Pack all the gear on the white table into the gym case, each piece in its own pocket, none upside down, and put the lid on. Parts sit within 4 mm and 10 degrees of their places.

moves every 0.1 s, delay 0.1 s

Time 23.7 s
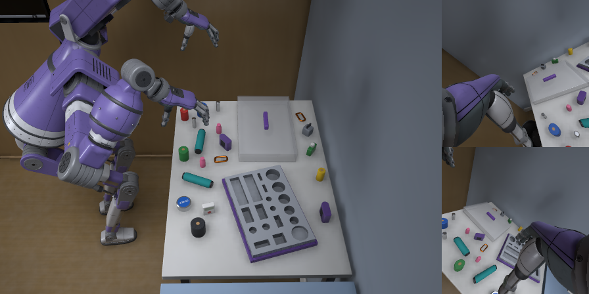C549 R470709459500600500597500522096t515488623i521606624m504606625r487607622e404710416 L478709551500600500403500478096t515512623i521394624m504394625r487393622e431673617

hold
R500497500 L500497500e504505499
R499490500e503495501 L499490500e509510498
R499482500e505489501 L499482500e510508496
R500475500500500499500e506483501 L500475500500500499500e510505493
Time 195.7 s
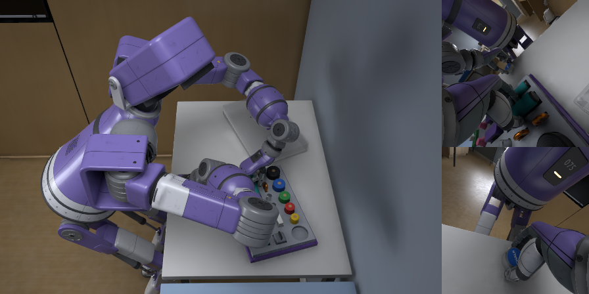C549 R465780436500600500407500538046t515515625i524576626m506576626r490540566e515700369 L522773448506597476597500524028t514475625i524433625m506432626r490457556e507715523

Rt500501500i500499500m500498499 Lt501504500i500493501m500496500r500502506
Rt500506499i500499499m500497499r500501499 Lt501502500r500503507
Rt500509499i500498499m500495499r500501498 Li500495500r500502507
Rt501513498i499495499m500494499r500500497 Li500496500
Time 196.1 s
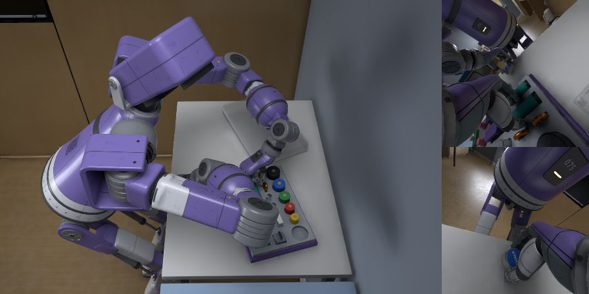C549 R465780436500600500407500538045t515514625i524574626m506574625r490540565e515700369 L522773448507597476597500524036t514479625i523428626m506427626r490459561e507714523

Rr500500497 Lr500500503
Rt501513498i499494499m500493498r500500497
Rr500500497 Li501498500
Rr500500497
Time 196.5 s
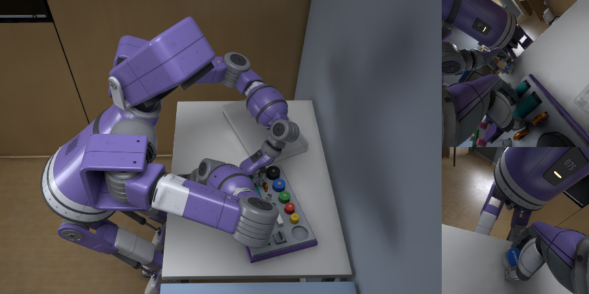C549 R465780436500600500407500538043t515516624i523573625m507574625r490540562e515700369 L522773448507597476597500524038t515479625i523425625m506427626r490460565e507714523

R500495500 L500496500i501499500
R501486500500501500500r500501497 L500487500
R507478498500504500500 L501477505i500502500
R517473494500510500500 L503468513501499501500i499503500
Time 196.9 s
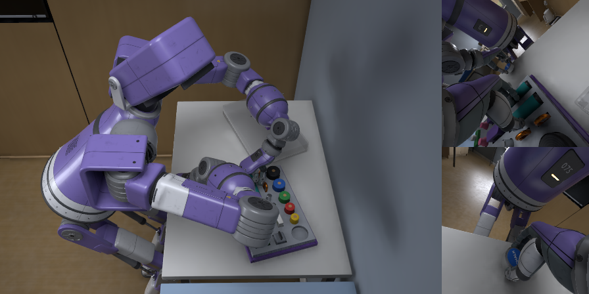C549 R465778436500600500408500538043t515516624i523573625m507574625r490541559e515698368 L522771448507597476597500524038t515479625i524424625m506427626r490460566e507713524

R525474491500516500500r500501498 L505468524502499502500t500497500i499505500m500504500
R530482490500519500500e482483465 L508476538504498502500i500505500e492482522
R531490490500519500500e482489469 L510485547505497502500t501495499i500501500m500503499e488484525
R532494490500519500500e482493472 L511490551505497502500t500499500i500501500e486488524
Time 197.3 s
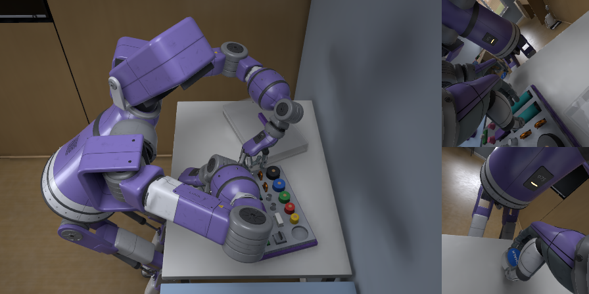C549 R475767432500600500418500557043t515516624i523573625m507574625r490542556e509691355 L524759458505598479596500526033t515477625i523429625m506430626r490460566e506707531

R532496490500519500500 L510494551505497502500i500501500e486491521
R531497490500519500500 L510497549505497502500e487492518
R531496490499519500500 L510499550506497502500
R531496490499519500500 L510499550506497502500
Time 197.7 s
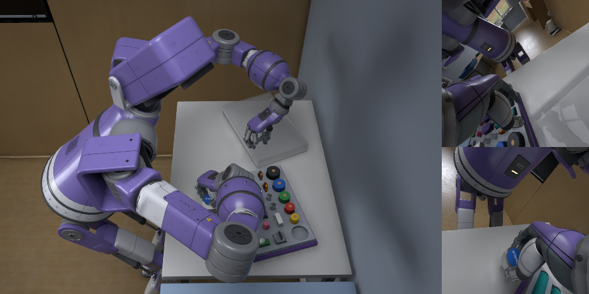C549 R489765428500600500438499578043t515516624i523573625m507574625r490542556e501688343 L529755481504599486595501531030t515476625i524430625m506431625r490460566e499702541

R531496490500519500500 L511500550505497501500
R531496490500519499500 L511502550505497501500
R531496490500519499500e489495490 L510506549506497502500e495495506
R531496490500519500500e492494494 L509510545506497502500
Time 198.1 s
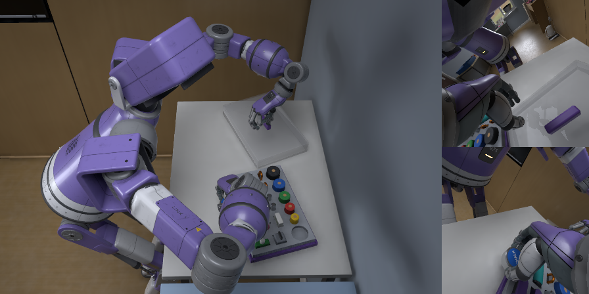C549 R502763423500600500463500593043t515516624i523573625m507574625r490542556e494688337 L533755504502600493593501536030t515476625i524431625m506431625r490460566e494701546

R531496490500519500500 L508513536504498501500
R531496490500519500500 L505515521503499500500
R531496489500519500500 L502513509
R531496489500519499500 L501506502501500500500
